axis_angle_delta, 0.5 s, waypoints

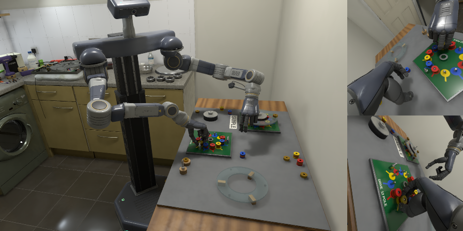R 437 151 50, 26 8 -96, 6 99 9, 17, tips 15 29 124, 24 61 126, 6 61 125, -10 43 56, -22 42 51. L 527 344 114, -1 0 -100, -64 77 0, 44, tips 15 -17 124, 24 -76 126, 6 -77 125, -10 -40 66, -21 -39 60. Base. Camera 1269 -398 707, -80 40 -45, 47 88 -6

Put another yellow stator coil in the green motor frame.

right position: 0.1 -0.1 -0.1; rotation: 0.91 -0.41 -0.02 0.8; gripper: 0.1; thumb: 0.1 0.7 -0.1; index: -0.1 -0.4 -0.1; middle: 0.0 -0.2 -0.1; ring: 0.0 -0.1 0.2; little: 0.1 -0.1 0.2
left position: 7.1 -7.0 -4.4; rotation: 0.08 -0.98 0.20 0.4; gripper: 4.4; thumb: -0.1 0.1 0.0; index: 0.0 0.0 0.0; middle: 0.0 0.0 0.0; little: 0.0 0.0 0.0
base: 0.0 0.0 0.0
